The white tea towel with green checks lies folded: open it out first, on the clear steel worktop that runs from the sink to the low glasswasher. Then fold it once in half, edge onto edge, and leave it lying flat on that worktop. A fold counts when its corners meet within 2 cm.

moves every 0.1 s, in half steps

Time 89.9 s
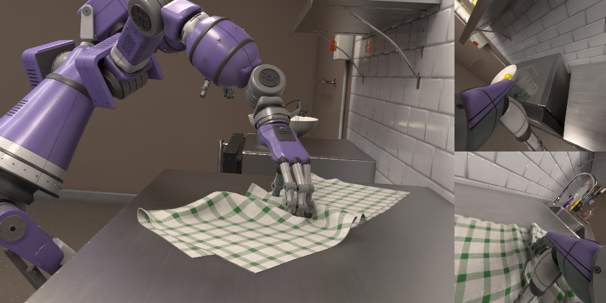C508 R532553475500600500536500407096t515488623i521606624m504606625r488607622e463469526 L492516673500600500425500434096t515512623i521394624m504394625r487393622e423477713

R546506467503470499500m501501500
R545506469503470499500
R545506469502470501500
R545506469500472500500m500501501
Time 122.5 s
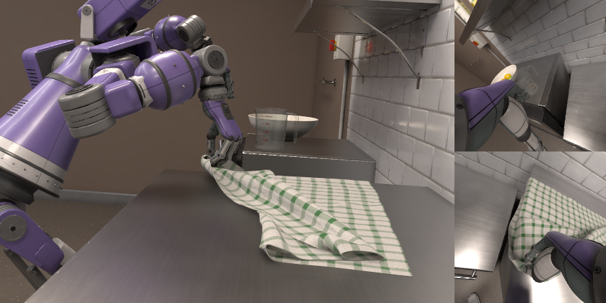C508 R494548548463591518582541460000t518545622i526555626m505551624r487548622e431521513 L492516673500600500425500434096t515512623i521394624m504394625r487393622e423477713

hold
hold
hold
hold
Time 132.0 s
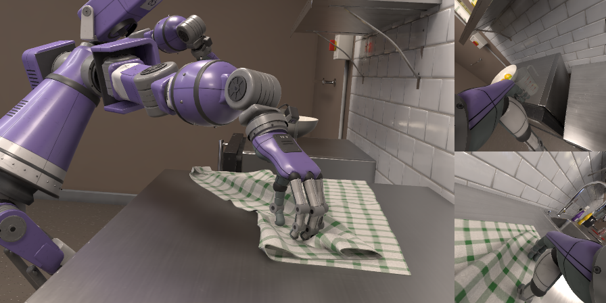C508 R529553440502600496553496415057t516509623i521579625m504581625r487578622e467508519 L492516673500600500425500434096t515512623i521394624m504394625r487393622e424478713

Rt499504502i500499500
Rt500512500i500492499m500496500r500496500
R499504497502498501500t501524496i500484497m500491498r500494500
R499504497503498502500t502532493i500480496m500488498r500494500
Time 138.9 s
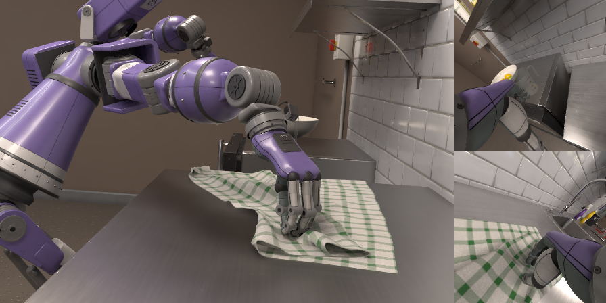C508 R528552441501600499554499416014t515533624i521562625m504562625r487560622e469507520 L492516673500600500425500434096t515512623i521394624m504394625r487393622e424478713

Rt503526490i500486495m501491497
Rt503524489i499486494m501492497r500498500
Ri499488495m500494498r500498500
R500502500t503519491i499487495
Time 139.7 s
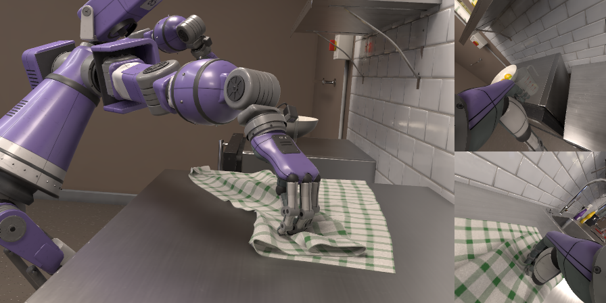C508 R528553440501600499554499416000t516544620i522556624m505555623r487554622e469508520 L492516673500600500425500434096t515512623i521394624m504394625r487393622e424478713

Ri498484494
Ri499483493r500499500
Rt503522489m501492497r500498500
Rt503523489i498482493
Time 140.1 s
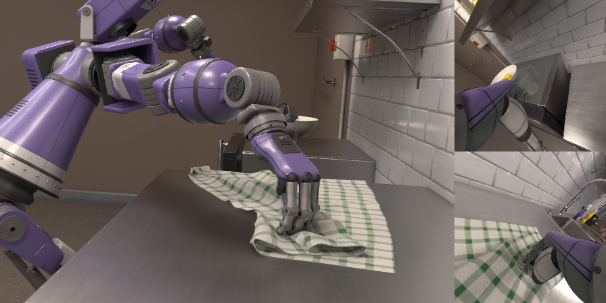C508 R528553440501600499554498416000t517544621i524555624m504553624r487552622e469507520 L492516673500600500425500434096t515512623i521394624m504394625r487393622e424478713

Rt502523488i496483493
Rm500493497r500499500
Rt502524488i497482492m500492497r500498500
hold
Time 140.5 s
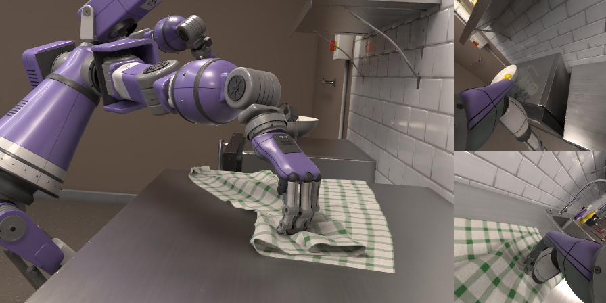C508 R528553440501600499554498416000t517544622i523555625m504553624r487550622e469507520 L492516674500600500425500434096t515512623i521394624m504394625r487393622e424478713

hold
R499498502t502525487i496482492m501492496
R496486502i495482492
R489474503r500499500
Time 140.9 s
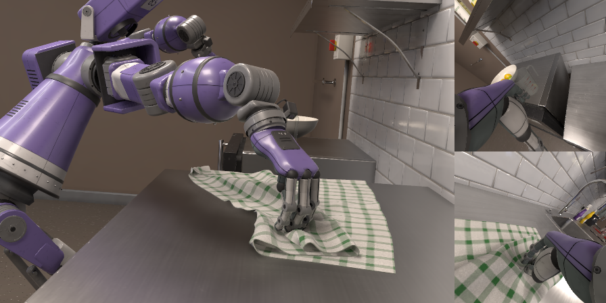C508 R528551441501600499554499416000t517545622i528553625m504552624r487550622e467508519 L492516673500600500425500434096t515512623i521394624m504394625r487393622e424478713

R482466503t502525487i491485493
R479462504i492484493
R479462504i494482492m500492496
R485474502t504524487m501491496
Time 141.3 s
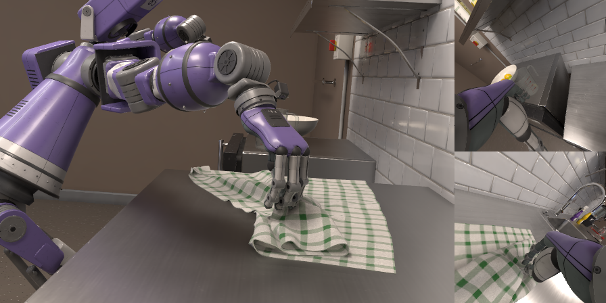C508 R523543441501600499554499416000t516546622i525555626m503553625r487549622e459507516 L492516673500600500425500434096t515512623i521394624m504394625r487393622e424478713

R493490500t503525487r500499500
Ri496480491m501490496
Rm501490495
hold
Rt504525486
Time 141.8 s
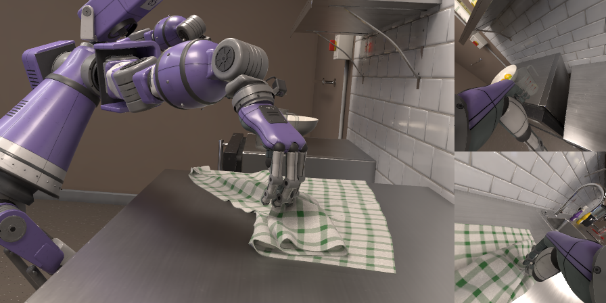C508 R523542441501600499554499416000t516546622i524555626m505554626r487548622e458506515 L492516673500600500425500434096t515512623i521394624m504394625r487393622e424478713

R494498499498500499500m500489494
R464490494493506496500
R426484490490510494500
R407484490486512492500
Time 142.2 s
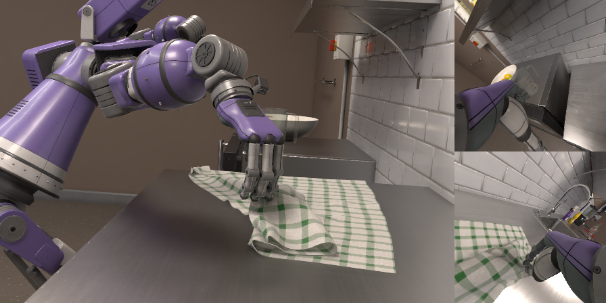C508 R512540440504600493549492413000t515546622i524555626m502553625r487548622e446509513 L492516673500600500425500434096t515512623i521394624m504394625r487393622e424478713

R409486496485512493500
R407492502485514493500
R409496508487516494500
R407502511487516494500
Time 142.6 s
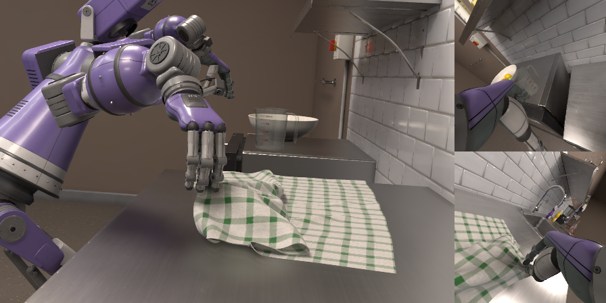C508 R492538440507598481539480410000t515546622i524555626m502553625r487548622e423516513 L492516673500600500425500434096t515512623i521394624m504394625r487393622e424478713

R409508515487516494500
R412512517487514494500
R410516518488514497500
R410516518489514498500
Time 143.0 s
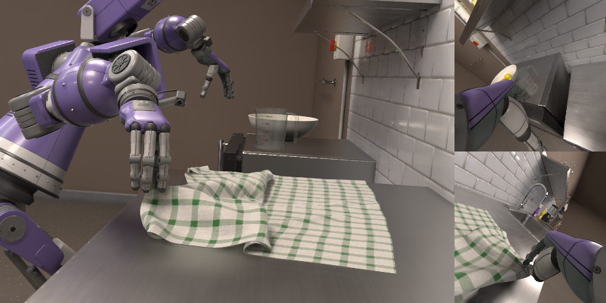C508 R473541443508595470528469409000t515546622i524555626m502553625r487548622e404524520 L492516673500600500425500434096t515512623i521394624m504394625r487393622e424478713

R417516517491512499500
R449512511496508500500
hold
R500502500
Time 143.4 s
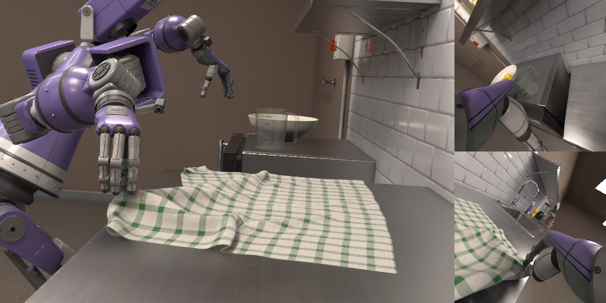C508 R464543445507594467523466409000t515546622i524555626m502553625r487548622e395528526 L492516673500600500425500434096t515512623i521394624m504394625r487393622e424478713

hold
hold
R500498500
hold
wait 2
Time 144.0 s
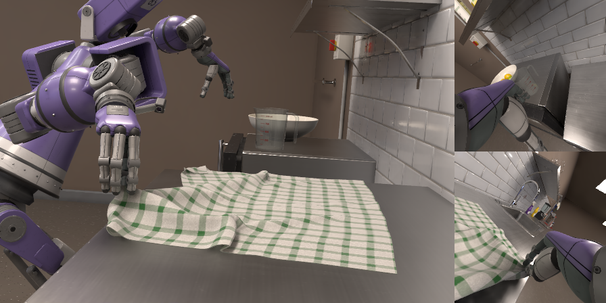C508 R464543445506594467523466409000t515546622i524555626m502553625r487548622e396527525 L492516673500600500425500434096t515512623i521394624m504394625r487393622e424478713

R485510498502500501500
R470520496503500502500
R464526494505500503500
R467528492510498503500
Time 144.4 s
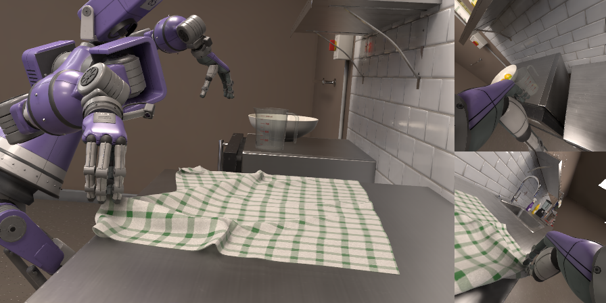C508 R459546445505595469524469408000t515546622i524555626m502553625r487548622e393528527 L492516673500600500425500434096t515512623i521394624m504394625r487393622e424478713

R476530485516496505500
R482530484517496506500
R490520489511496505500
R498506496504498500500
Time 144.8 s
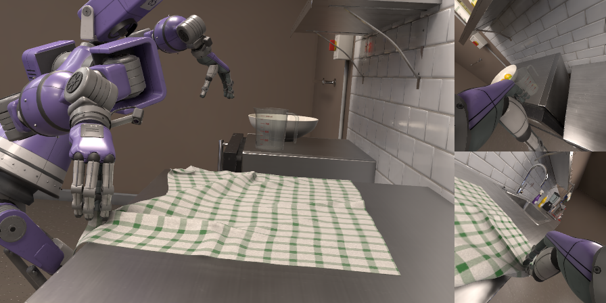C508 R454552442502598479527480406000t515546622i524555626m502553625r487548622e393526526 L492516673500600500425500434096t515512623i521394624m504394625r487393622e423478713

hold
hold
hold
hold
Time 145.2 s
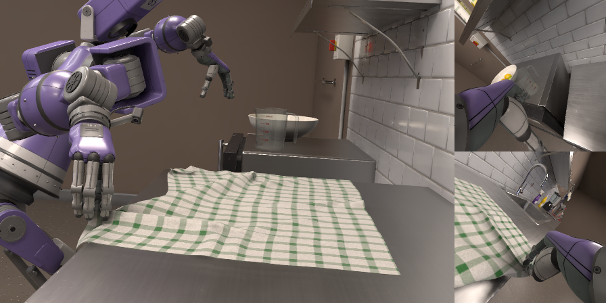C508 R455552442503598480527480406000t515546622i524555626m502553625r487548622e393526526 L492516673500600500425500434096t515512623i521394624m504394625r487393622e424478713

hold
hold
hold
hold
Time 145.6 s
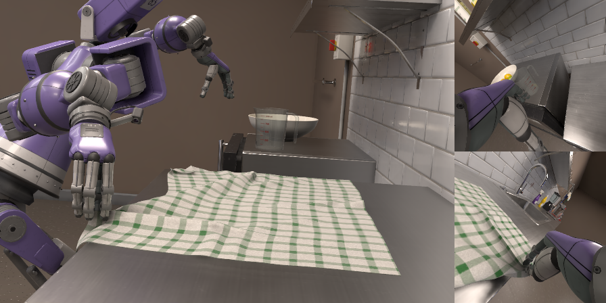C508 R455552442503598480527480406000t515546622i524555626m502553625r487548622e393526526 L492516673500600500425500434096t515512623i521394624m504394625r487393622e424478713

hold
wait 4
R484500507498506499500
R468498514496512500500
R461496518496514500500
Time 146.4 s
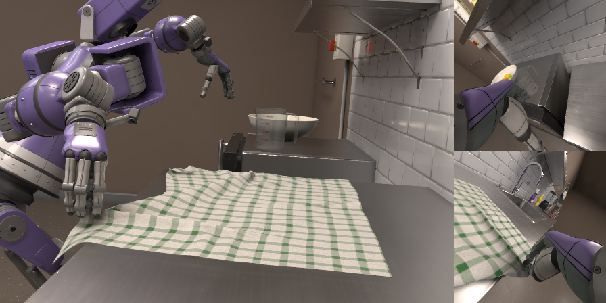C508 R450552444502597478522478405000t515546622i524555626m502553625r487548622e391527528 L492516673500600500425500434096t515512623i521394624m504394625r487393622e424478713

R465496516497512498500
R478498510498508499500
hold
R498500499500500500500
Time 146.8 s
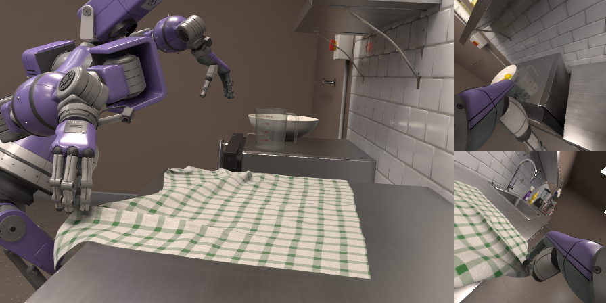C508 R446551446502597476517476404000t515546622i524555626m502553625r487548622e388528531 L492516673500600500425500434096t515512623i521394624m504394625r487393622e424478713

hold
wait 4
Rt503520490i496484493m502493496r500502500
Rt501502498i497496497m502503499r500507500
Rt500485502i498509499m501512500r500517500
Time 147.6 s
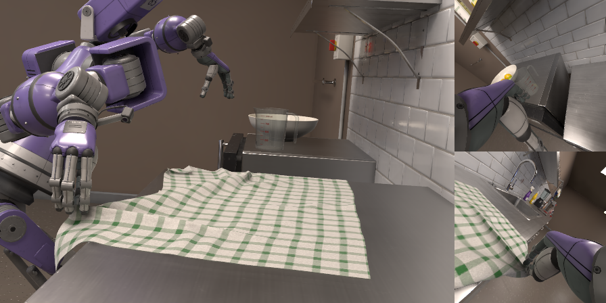C508 R446551446502597476517476404000t515546622i523556626m503554625r487550622e388528531 L492516673500600500425500434096t515512623i521394624m504394625r487393622e424478713

Rt500480503i499512500m501513500r500514500
Rt501478503i498513500m500511500r501508499
Rt500490501i499506500m500505500r500506500
Rt500497500i499501500m500501500
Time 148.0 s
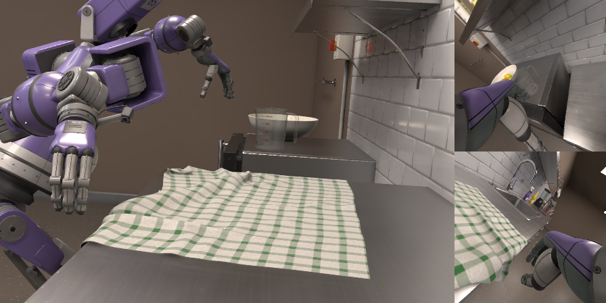C508 R446551446502597476517476404028t515525625i521568625m504568625r488564621e388528531 L492516673500600500425500434096t515512623i521394624m504394625r487393622e424478713

Rt500501500r500504500
R500498500t500495500i500505500m500505500r500508500
R500492500t500499500i500501500m500501500r500502500
R502472501t500495500i500506500m500506500r500506500
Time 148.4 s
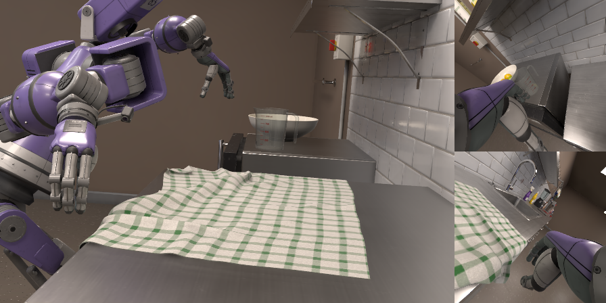C508 R446551446502597476517476404033t515523624i521571625m504570625r488571622e387528531 L492516673500600500425500434096t515512623i521394624m504394625r487393622e424478713

R504448500t500499500i500501500m500502500r500501500
R528444503502496501500t500494500i500506500m500506500r500506500
R559454508506490501500t500490500i500510500m500510500r500510500
R586468513508486502500t500485500i500515500m500515500r500514500
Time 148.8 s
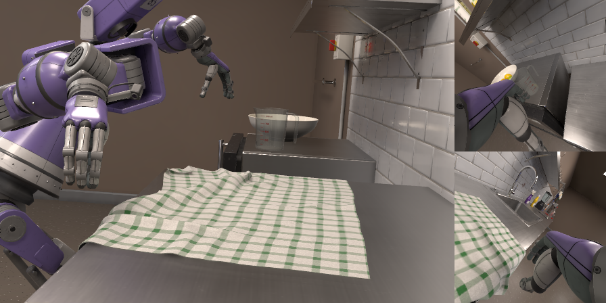C508 R453540447502598478521478405044t515518624i521576625m504577625r488577622e391521526 L492516673500600500425500434096t515512623i521394624m504394625r487393622e424478713

R599482514510484503500t500482500i500517500m500517500r500516500
R603490516510484503500t500485500i500514500m500514500r500514500
R605494517511482502500
R603500519509482501500
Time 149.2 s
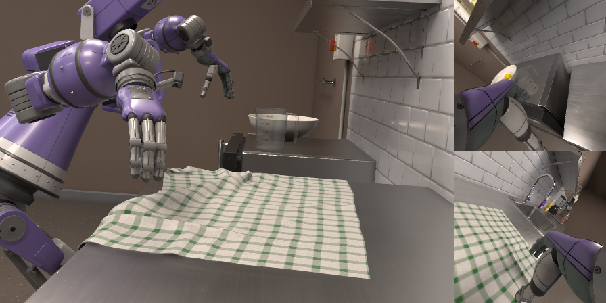C508 R475537450502599486533486407081t515499625i521595626m504595625r488595622e404516518 L492516673500600500425500434096t515512623i521394624m504394625r487393622e424478713

R605506520509482501500
R602512520510482503500
R603518523510482503500
R605520524511484502500
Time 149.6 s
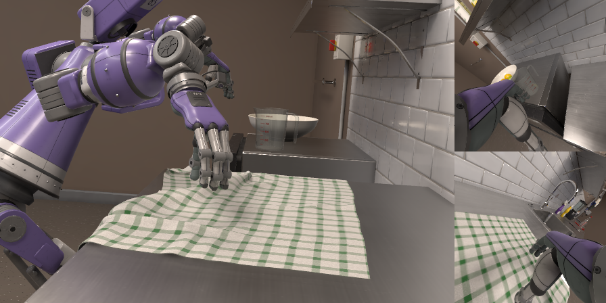C508 R498540455501600494546494411083t515498625i521596626m504596625r488596622e421514513 L492516673500600500425500434096t515512623i521394624m504394625r487393622e423478713

R600520521509484501500
R572514516506488501500
R529506506
hold
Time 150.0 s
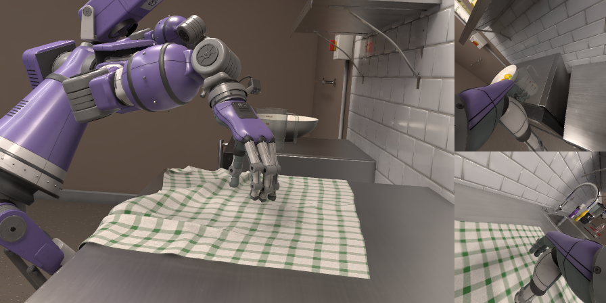C508 R513543459500600499553499415083t515498625i521596626m504596625r488596622e433513512 L493516673500600500425500434096t515512623i521394624m504394625r487393622e423478713

hold
hold
R500500500
R500502500
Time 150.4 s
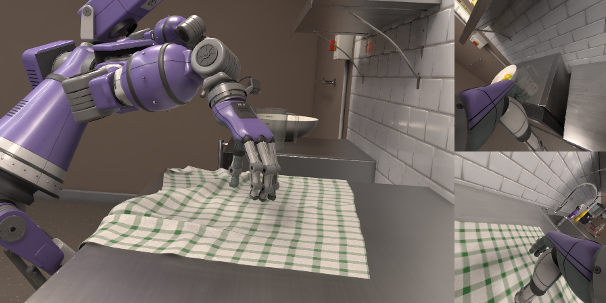C508 R512543458501600499553499415083t515498625i521596626m504596625r488596622e433513512 L492516673500600500425500434096t515512623i521394624m504394625r487393622e424478713

R500516500
R500534500
R500544500
R500544500
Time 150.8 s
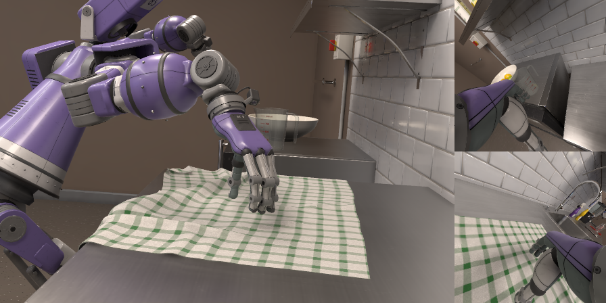C508 R512549458501600499553499415083t515498625i521596626m504596625r488596622e433516512 L492516673500600500425500434096t515512623i521394624m504394625r487393622e424478713

R499530502
R500514500
R500506500
R500506500
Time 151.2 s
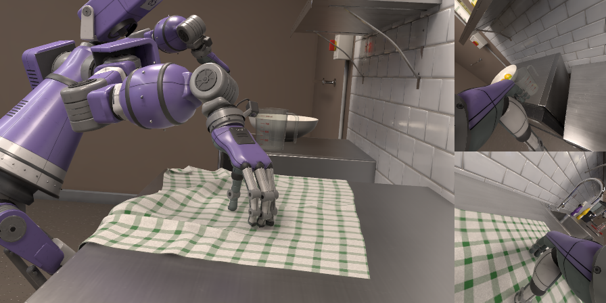C508 R512553459501600499553499415083t514498624i521596626m504596625r488596622e432518513 L492516673500600500425500434096t515512623i521394624m504394625r487393622e424478713

hold
Rt501500500
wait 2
R505504496498498499500
R518504485498496499500
R530504478500494500500
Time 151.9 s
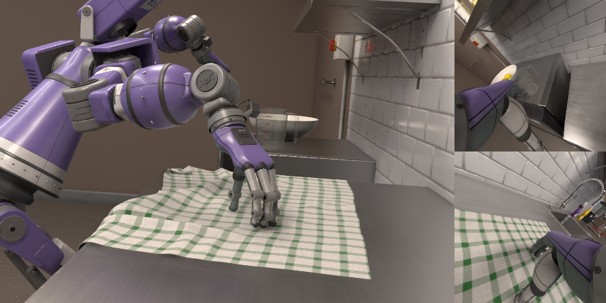C508 R513553458501600499554498416085t514496624i521596626m504596625r488596622e434518513 L492516673500600500425500434096t515512623i521394624m504394625r487393622e424478713

R536504475500494500500t501503500
R536504475498494499500
R536504475498494499500t501503500m501502500
R534502474498494499500
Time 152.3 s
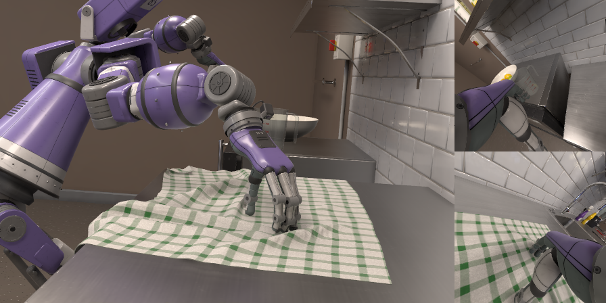C508 R521553452501600499558498418084t515497624i521596626m504595625r488596622e444516513 L492516673500600500425500434096t515512623i521394624m504394625r487393622e423478713

R537502473498494499500t501503501
R530502478
R517502487498498499500
Rt501504501
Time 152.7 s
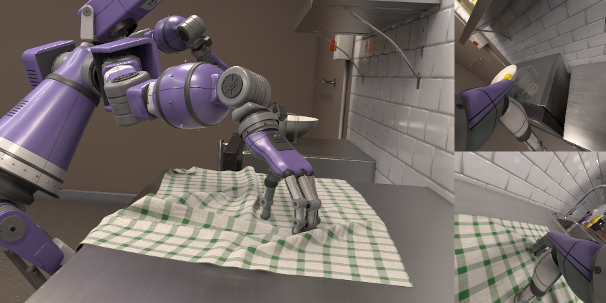C508 R527553448501600499560498420084t515497624i521596626m505596625r488596622e454513515 L492516673500600500425500434096t515512623i521394624m504394625r487393622e423478713

Rm499500500
R501504498t500504501
hold
Rm500499500
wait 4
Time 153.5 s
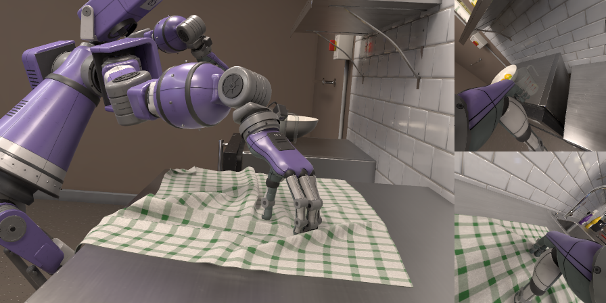C508 R527553448501600498560498420083t515497625i521596626m504596625r488596622e454513515 L492516673500600500425500434096t515512623i521394624m504394625r487393622e424478713

R505504499
R521504504500498500500t500504500
R537504508500494500500
R543504510498494499500
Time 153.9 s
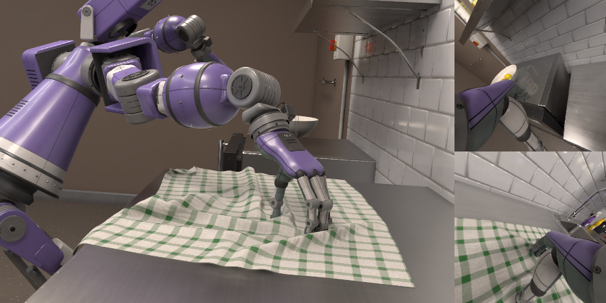C508 R532553449501600499562499422082t514499624i521596626m504596625r488596622e458512516 L492516673500600500425500434096t515512623i521394624m504394625r487393622e424478713

R544502508498494499500
R542502507500494500500t503502501
R540504508500494500500
R523502505
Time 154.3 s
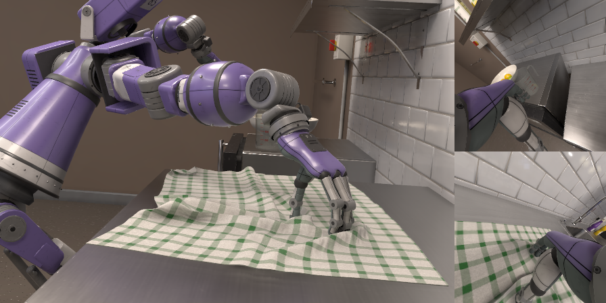C508 R540553451500600499566499425082t514499625i521596626m504596625r488596622e469510520 L492516673500600500425500434096t515512623i521394624m504394625r487393622e424478713

Rt503501501
Rt502501500
hold
R502496501t501502500i500497500m500496501r500497500
R497470505t500504500i500496500m500495500r500496500
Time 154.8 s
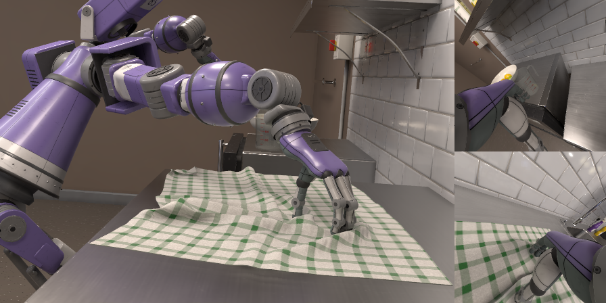C508 R540553451501600499566499425081t516499625i521595626m504595625r488595622e470509520 L492516673500600500425500434096t515512623i521394624m504394625r487393622e424478713

R497448517i500496500r500496500
R502448546500494500500t500509501i500496501r500495500
R512464573502490501500t500499500i500501500r500500499
R520482590502488501500t500503500i500498500m500498500r500497500
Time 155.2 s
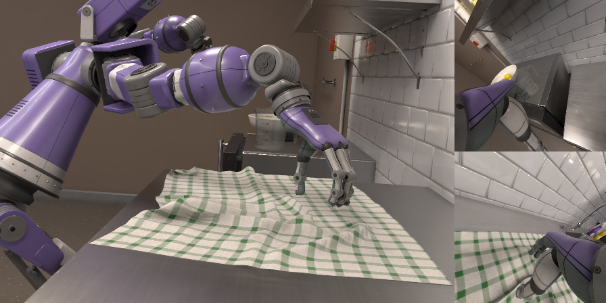C508 R541543460501600499568499427070t515506625i521591626m504591625r488590622e462509517 L492516673500600500425500434096t515512623i521394624m504394625r487393622e424478713

R526492600502486504500t500512500i500493500m500495500r500501500
R527496605502486504500t501523499i500487500m500493500e489504495
R528496608503486502500t500495499i500502499m500502500e492500498
R525498604503486502500i500507499
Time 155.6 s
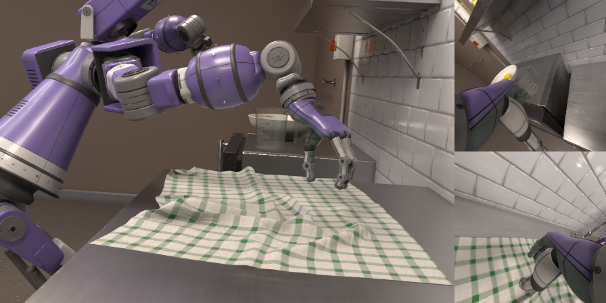C508 R547541482499600500575500434050t516519625i521582626m504586625r488591622e458511515 L492516673500600500425500434096t515512623i521394624m504394625r487393622e424478713

R526498603503486502500
R525498604503486502500i500503500
R524500606503486502500
R523504605502486504500
